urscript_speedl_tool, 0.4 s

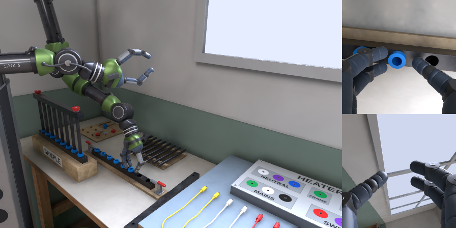R -72 118 803, 91 -25 34, -24 -97 -9, 30, tips 0 -24 146, 12 23 147, -12 23 147. L -144 564 903, -6 100 3, 75 7 -66, 32, tips 0 27 145, 12 -23 146, -12 -23 146. Base. Camera 619, 1 34 94, 100 -3 0

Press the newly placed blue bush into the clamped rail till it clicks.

speedl(in_tool([0.000, 0.000, 0.000, 0.00, 0.00, 0.00]), a=5) # right
rq_move(194) # right
set_thumb([0.000, 0.000, 0.000]) # right
set_index([0.000, 0.000, 0.000]) # right
set_middle([0.000, 0.000, 0.000]) # right
speedl(in_tool([-0.005, 0.032, -0.023, -0.13, 0.03, 0.00]), a=5) # left
rq_move(193) # left
set_thumb([0.000, -0.007, 0.000]) # left
set_index([0.000, 0.000, 0.000]) # left
set_middle([0.000, 0.000, 0.000]) # left
set_base([0.000, 0.000, 0.000])
